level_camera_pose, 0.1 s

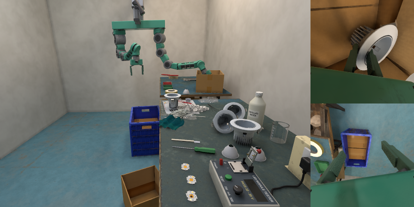R -184 237 1705, 1 100 0, -92 0 -39, 104. L 612 391 1912, 46 84 -27, 71 -53 -46, 23. Base. Camera 480, -1 31 95, 100 3 0
R454559676501600500408500461104 L653598728546584473571447454023 B500500500

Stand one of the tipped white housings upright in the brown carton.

L653598728547584473570446454000
